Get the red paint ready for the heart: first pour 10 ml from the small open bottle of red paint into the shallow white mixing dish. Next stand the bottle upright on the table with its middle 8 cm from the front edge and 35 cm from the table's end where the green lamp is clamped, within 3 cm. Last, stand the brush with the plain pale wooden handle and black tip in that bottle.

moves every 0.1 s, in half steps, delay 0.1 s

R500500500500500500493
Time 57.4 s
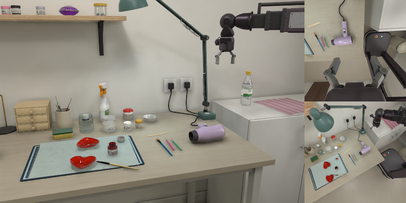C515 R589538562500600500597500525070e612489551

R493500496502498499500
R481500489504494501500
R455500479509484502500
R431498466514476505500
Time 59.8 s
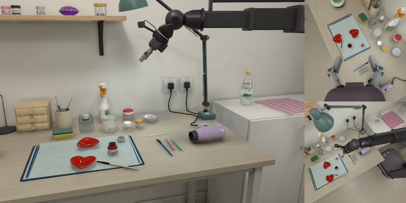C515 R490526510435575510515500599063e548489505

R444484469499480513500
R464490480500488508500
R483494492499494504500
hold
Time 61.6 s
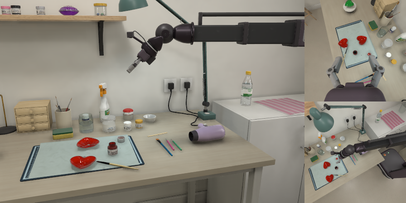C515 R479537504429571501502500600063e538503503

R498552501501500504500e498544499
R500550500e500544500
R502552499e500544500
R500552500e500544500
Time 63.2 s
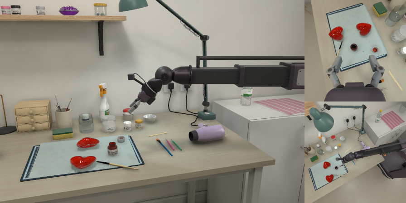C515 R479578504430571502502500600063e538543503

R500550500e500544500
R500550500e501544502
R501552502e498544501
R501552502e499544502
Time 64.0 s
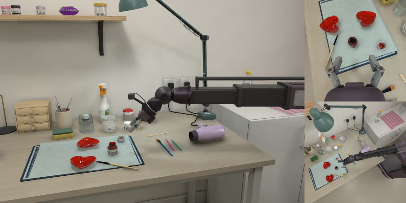C515 R479598504430571502502500600063e538563503

R500550500e500544500
R500552500e498544501
R500552500e498544501
R500548500e501544502
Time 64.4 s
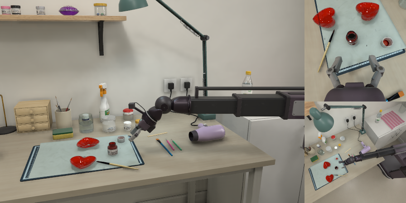C515 R479608504430571502502500600063e538573503

R500542500e504544501
R500534500e504538501
R500524500e502526501
R501514502e501514502
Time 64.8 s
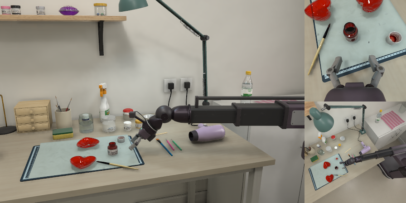C515 R478617504428570502502500600063e539582503

R501506502e501508502
R500502500
hold
hold
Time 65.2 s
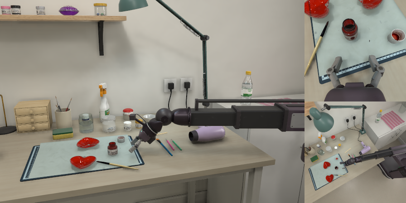C515 R478619504428570502502500600063e539585503

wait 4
R493502498
R482504494499500498500
R466506490499500496500
R454506489500500494500
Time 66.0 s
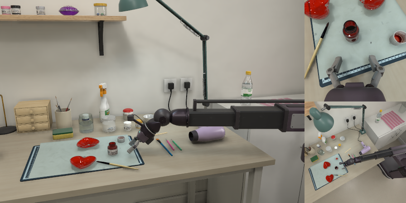C515 R476619503429570502502500600063e537585502

R446504491
R445502496499500496500
R452500500
R463500501500500500500
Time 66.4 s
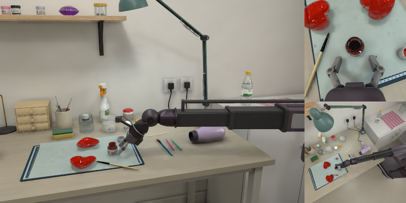C515 R464620501432573501502500600063e525585501

R478500502
R486500502
hold
R498500501
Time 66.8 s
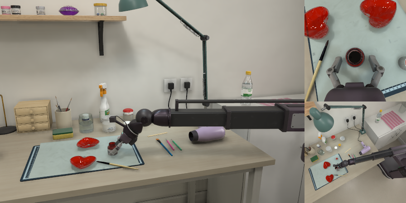C515 R460620501432573502502500600063e518584501

hold
hold
R500500500500500500460
R500500500500500500460
R500500500500500500460
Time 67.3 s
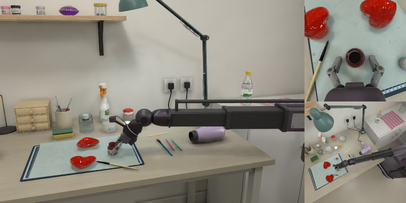C515 R460620501431573502502500600060e518584501

R500500500500500500460
R500500500500500500460
R500500500500500500490
R500500500500500500490
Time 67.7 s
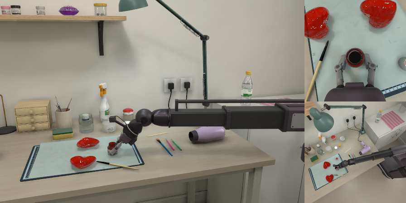C515 R460620501431573502502500600040e518584501

R500500500500500500490
hold
hold
hold
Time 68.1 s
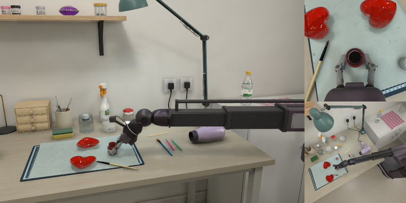C515 R460620501431573502502500600040e518584501

hold
R500496500
R500482500e500484500
R500464500e500466500
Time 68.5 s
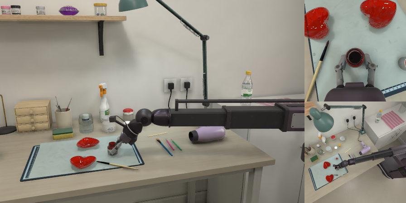C515 R460619501431573502502500600040e518584501

R500452500e502456499
R500448500e504456501
R500450500e502456501
R501460502e500460500
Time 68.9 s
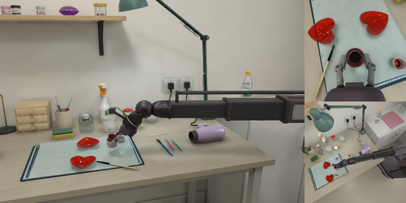C515 R460610501431572502502500600040e518575501

R501476502e498476501
hold
hold
hold
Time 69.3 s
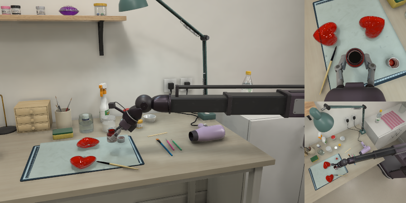C515 R460605501432573502502500600040e518570501

hold
R504500509
R508500525500502500500
R516498547500504500500
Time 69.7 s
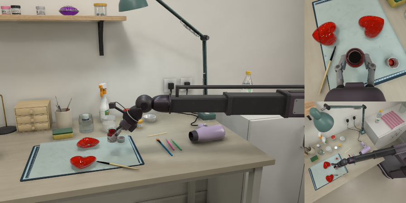C515 R460605503432573502502500600040e519570502

R524498568500506500500
R530498585498510501500
R533500595496512501500
R534500599492518502500
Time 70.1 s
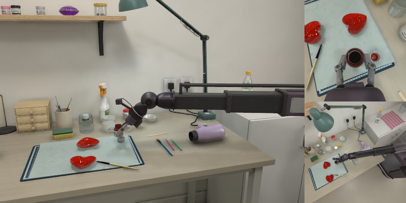C515 R466605519431573505508501600040e523570513

R534500601490522501500
R535500596486524502500
R531500589484526502500
R529500581482528503500
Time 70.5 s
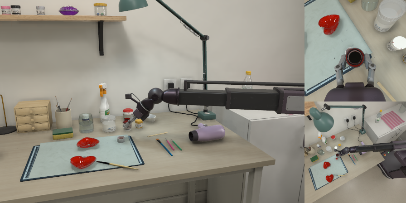C515 R473605540432573509524510596040e531570530

R526500578480530503500
R526500576481530505500
R525500574481530505500
R527500574480530503500
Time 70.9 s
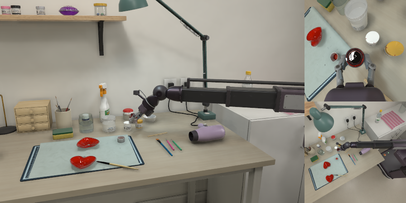C515 R479605557432572514544525586040e536570543

R527498574478530504500
R526498576479528506500
R525500574481528505500
R525500574481530505500
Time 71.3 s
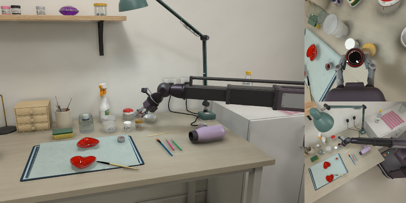C515 R485605574433573517560540569040e541570556

R526500576481530505500
R525500574481530507500
R525500572481528507500
R522498560483524505500
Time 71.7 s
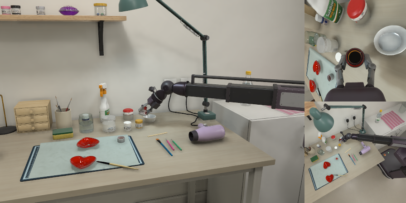C515 R491605590434572521572552547040e546570569

R516498547486518504500
R512500532493514504500
R507500519497508503500
R502500508
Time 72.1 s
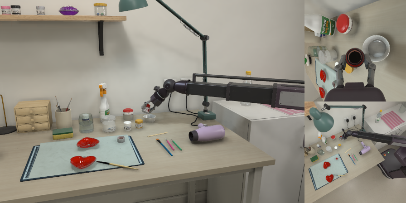C515 R494605599435572523575557533040e549570578

hold
hold
R500500500500500500500
hold
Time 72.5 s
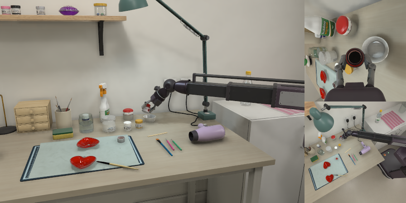C515 R494605600435572523575557532040e549570579

hold
hold
hold
hold
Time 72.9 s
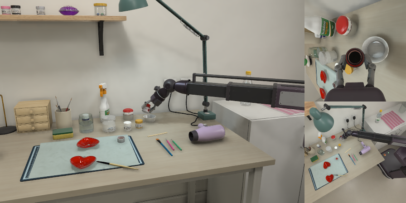C515 R494605600435573523575557532040e549570579

R500500500494504502500
R498500501488510503500
R496500499485514506500
R493500498481516507500
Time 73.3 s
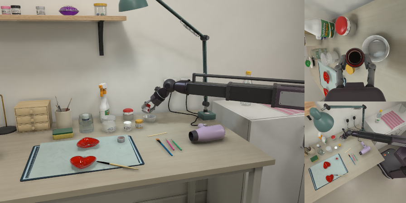C515 R494605600435573522576560525040e549570579

R493500498477518506500
R494500500477518506500
R494500500477518506500
R492500500476518504500
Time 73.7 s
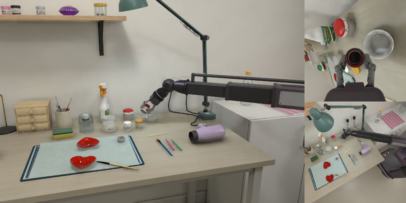C515 R492605600434573518575566504040e547570580

R494502500476518504500
R496502501478518504500
R498502501482516503500
R498500501484512502500
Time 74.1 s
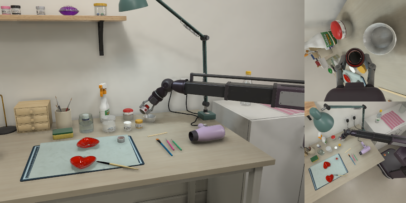C515 R491606599434574515572568483040e546570582

R499500502486510502500
R499500502486512502500
R498500501486512502500
R498500501486512502500
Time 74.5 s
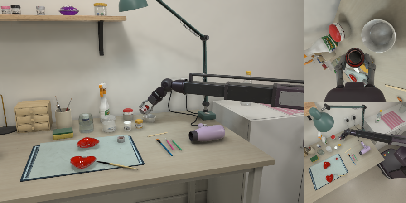C515 R490606600434574512568566469040e545570583

R499500502486512502500
R499500502486512502500
R499500502484512502500
R499500502484514502500
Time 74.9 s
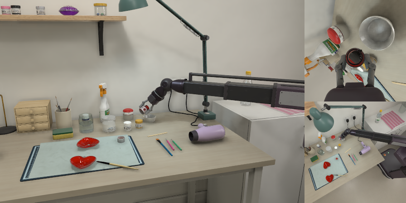C515 R490606600434575510564563456040e545570584

R499500502484514502500
R499500502484514502500
R499500502484514500500
R499500502482514501500
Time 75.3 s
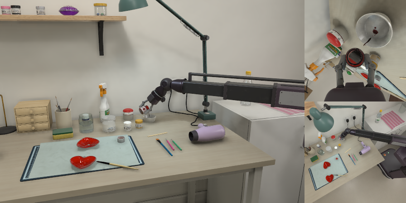C515 R490606601434575508558557442040e545570586

R497500505482516501500
R497500505482516501500
R499500504480516501500
R499498504480518501500
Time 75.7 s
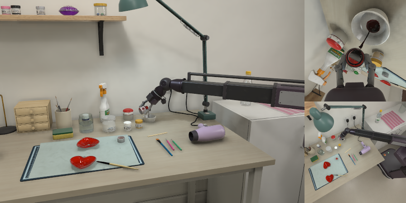C515 R489607602434575505550548428040e544570588

R500498506478520502500
R499500504478520502500
R499500504486512502500
hold
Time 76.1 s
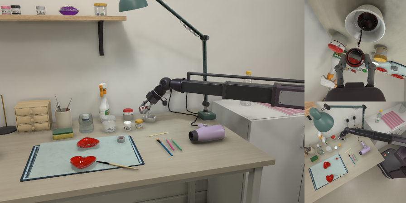C515 R489607603434575502538536415040e544570590

hold
hold
hold
hold
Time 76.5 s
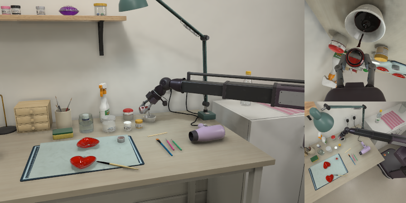C515 R489607603434575502537535414040e544570591

hold
hold
hold
hold
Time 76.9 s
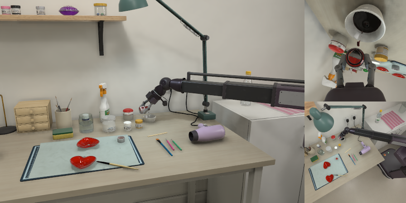C515 R489607603434575502538535414040e544570591

hold
hold
hold
R501500498506496498500
